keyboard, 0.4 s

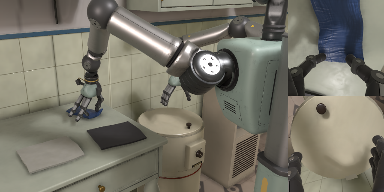R 174 542 1420, 0 100 0, -93 0 -37, 126, tips 0 -75 145, 23 74 147, 0 74 147, -23 74 147. L -234 509 1194, -7 99 15, 66 -7 75, 36, tips 0 27 145, 23 -101 131, 0 -26 146, -23 -99 132. Camera 1393, 0 34 94, 100 0 0

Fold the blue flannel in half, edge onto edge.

L> f9
